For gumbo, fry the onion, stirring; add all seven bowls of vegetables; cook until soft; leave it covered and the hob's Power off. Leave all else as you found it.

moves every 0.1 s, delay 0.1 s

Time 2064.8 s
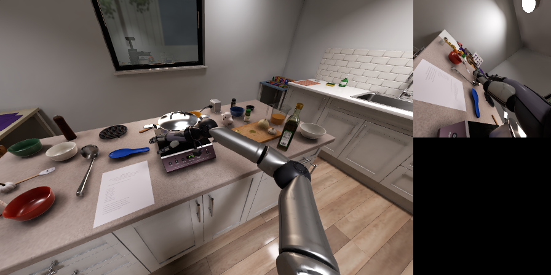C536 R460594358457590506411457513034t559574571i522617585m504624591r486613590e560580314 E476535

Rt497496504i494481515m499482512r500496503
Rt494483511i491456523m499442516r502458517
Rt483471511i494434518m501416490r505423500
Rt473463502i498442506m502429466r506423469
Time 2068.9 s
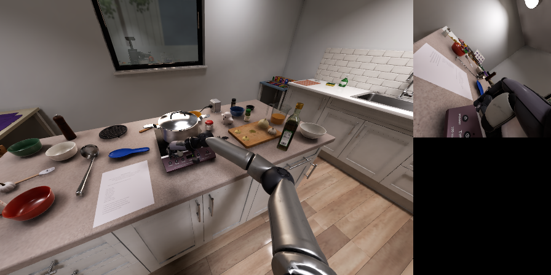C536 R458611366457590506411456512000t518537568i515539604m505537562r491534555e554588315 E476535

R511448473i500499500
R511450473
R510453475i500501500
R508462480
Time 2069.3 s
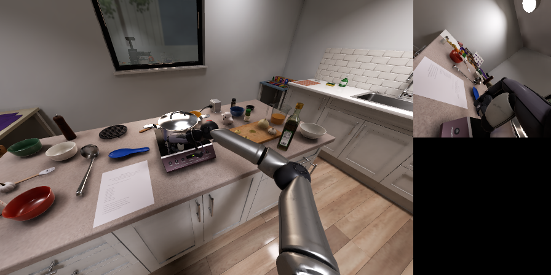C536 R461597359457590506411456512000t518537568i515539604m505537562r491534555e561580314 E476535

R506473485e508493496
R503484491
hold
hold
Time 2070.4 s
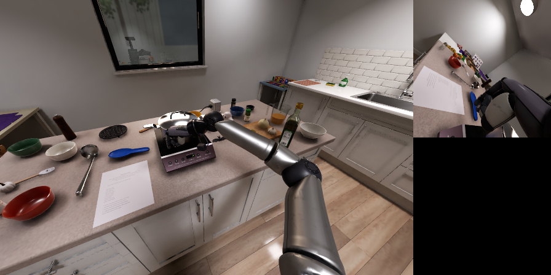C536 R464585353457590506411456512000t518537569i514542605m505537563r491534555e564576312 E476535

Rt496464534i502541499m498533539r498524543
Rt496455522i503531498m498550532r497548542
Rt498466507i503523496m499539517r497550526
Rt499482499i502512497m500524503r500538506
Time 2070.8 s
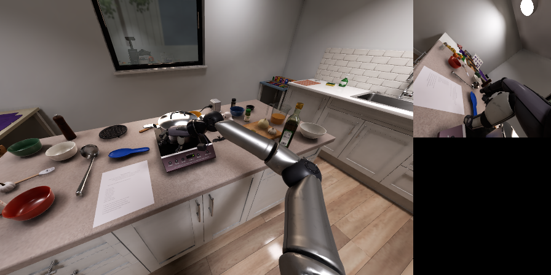C536 R464585353457590506411456512062t513501605i516580607m503572605r489562602e564576312 E476535

Rt499493498m500511500
Rr501508498
hold
Rt500499500
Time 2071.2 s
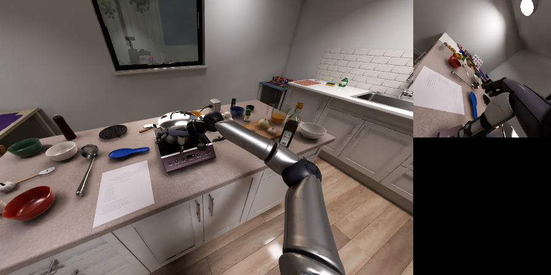C536 R464585353457590506411456512080t512490603i517589604m503589606r489589602e564576312 E476535

hold
hold
hold
hold
hold
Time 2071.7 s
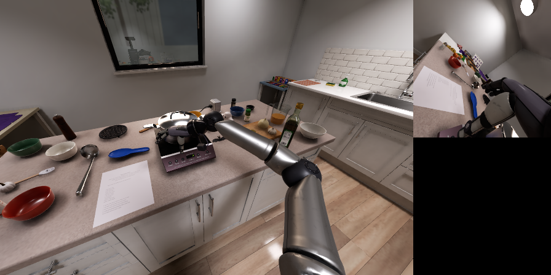C536 R464585353457590506411456512080t512489603i517589604m503590606r489590602e564576312 E476535

hold
hold
hold
hold
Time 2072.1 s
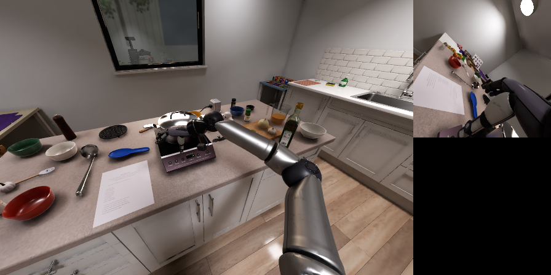C536 R464585353457590506411456512080t513489603i517589604m503590606r489590602e564576312 E476535

hold
hold
hold
hold
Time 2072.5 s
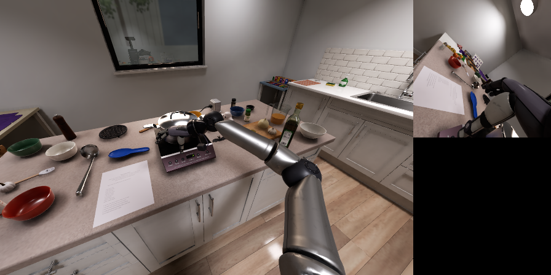C536 R464585353457590506411456512080t513489603i517589604m503590606r489590602e564576312 E476535

done
